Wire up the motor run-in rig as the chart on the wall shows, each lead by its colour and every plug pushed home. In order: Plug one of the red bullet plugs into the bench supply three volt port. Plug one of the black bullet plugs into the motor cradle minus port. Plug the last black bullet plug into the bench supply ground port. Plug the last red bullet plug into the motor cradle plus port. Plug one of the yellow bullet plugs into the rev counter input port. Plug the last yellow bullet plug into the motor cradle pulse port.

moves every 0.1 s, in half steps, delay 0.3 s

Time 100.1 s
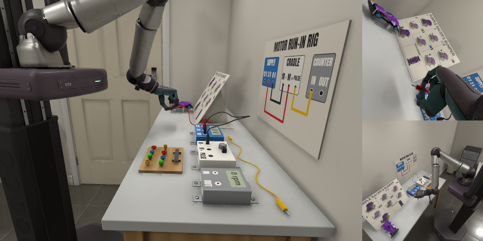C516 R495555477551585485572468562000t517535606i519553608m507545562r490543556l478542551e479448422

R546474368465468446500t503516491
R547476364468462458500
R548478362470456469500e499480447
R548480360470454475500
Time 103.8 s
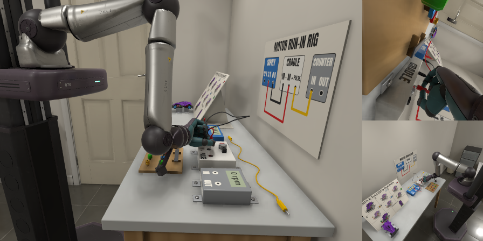C516 R528564404595525521479496598000t516535605i519553608m507545562r490543556l478542551e486468399

R496492499
R496492499t502514493i504482486r500501499
Rt502513494i504483487
R498496499
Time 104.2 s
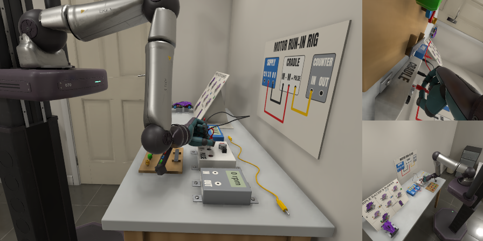C516 R528563403594525521480496598000t518535605i519553608m507545562r490543556l478542551e486467399

hold
hold
R505504504502500501500
R508512507505500504500
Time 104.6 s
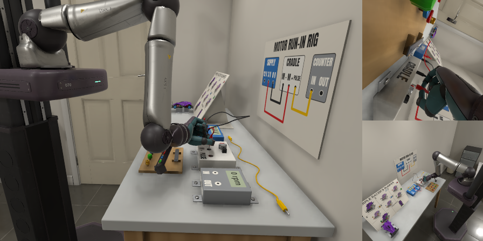C516 R528563403594525521480496598000t518535606i519553608m507545562r490543556l478542551e486466399

R505516504
R497512497
R494510494t503515493i505481485
Rt504516492i505481484
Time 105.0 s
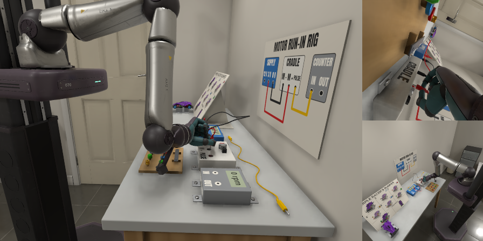C516 R529564404594526521480494598000t517535606i519553608m507545562r490543556l478542551e486467398

R495510496
hold
hold
R495502496
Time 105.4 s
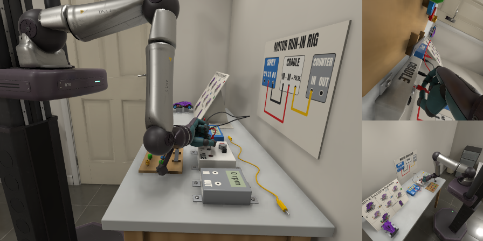C516 R529564404594526522479493598000t517535605i519553608m507545562r490543556l478542551e486468398

R495494496
R495492496
R496492499
R496490499
R496490499
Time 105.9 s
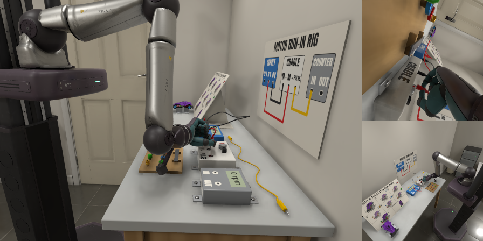C516 R529563404594527521480493598000t518535606i519553608m507545562r490543556l478542551e486467398

hold
hold
R498498499
hold
